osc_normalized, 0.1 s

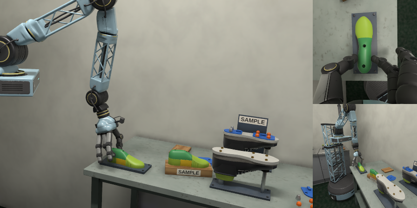R 548 -108 69, 33 -18 -92, -64 -76 -8, 35, tips 0 -31 176, 30 95 176, 0 27 178, -30 96 176. Camera 316 -1562 629, 27 94 -21, 96 -26 7

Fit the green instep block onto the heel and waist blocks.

[0.000, 0.000, 0.000, 0.000, 0.000, 0.000, 0.49, 0.000, -0.008, 0.002, 0.000, 0.011, -0.004, 0.000, 0.019, 0.003, 0.000, 0.000, 0.000]
